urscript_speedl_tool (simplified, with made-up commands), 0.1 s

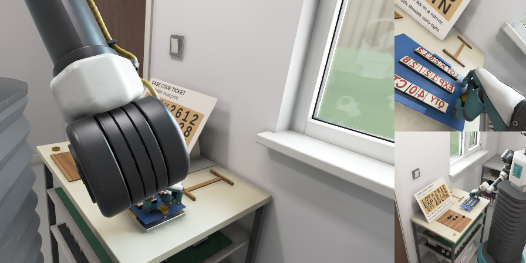R -48 432 602, 0 100 0, 75 0 66, 19, tips 17 23 106, 17 71 107, 6 43 74, -10 40 66, -22 39 59. Base. Camera 458, 4 33 94, 99 -11 0

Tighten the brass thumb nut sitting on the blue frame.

speedl(in_tool([-0.066, -0.033, -0.004, 0.00, 0.00, 0.00]), a=5)
rq_move(204)
set_thumb([0.000, 0.000, 0.000])
set_index([0.000, 0.000, 0.000])
set_middle([0.000, 0.000, 0.000])
set_ring([0.000, 0.000, 0.000])
set_little([0.000, 0.000, 0.000])
set_base([0.000, 0.000, 0.00])
